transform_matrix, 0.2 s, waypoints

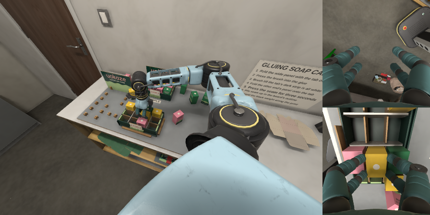R 436 -260 114, 0 1 -100, 44 -90 0, 35, tips 19 -25 131, 19 26 131, -19 26 131, -19 -26 131. L 403 391 239, 0 -1 -100, -65 -76 1, 58, tips 18 37 131, 19 -37 131, -19 -37 131, -19 37 131. Base. Head -46 50. Camera 106 -55 614, 44 -46 -77, -72 -70 0
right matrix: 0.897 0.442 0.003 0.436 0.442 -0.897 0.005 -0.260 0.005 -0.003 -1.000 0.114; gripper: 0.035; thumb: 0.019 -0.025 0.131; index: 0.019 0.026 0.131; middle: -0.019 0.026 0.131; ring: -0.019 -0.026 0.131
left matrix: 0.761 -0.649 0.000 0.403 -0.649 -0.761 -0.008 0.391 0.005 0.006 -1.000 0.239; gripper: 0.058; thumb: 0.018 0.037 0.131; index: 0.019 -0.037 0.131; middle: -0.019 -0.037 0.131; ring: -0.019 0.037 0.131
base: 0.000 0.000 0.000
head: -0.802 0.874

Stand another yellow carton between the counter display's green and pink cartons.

right matrix: 0.897 0.442 0.003 0.436 0.442 -0.897 0.006 -0.261 0.005 -0.004 -1.000 0.113; gripper: 0.041; thumb: 0.019 -0.029 0.131; index: 0.019 0.030 0.131; middle: -0.019 0.030 0.131; ring: -0.019 -0.030 0.131
left gripper: 0.059; index: 0.019 -0.038 0.131; middle: -0.019 -0.038 0.131
head: -0.800 0.874
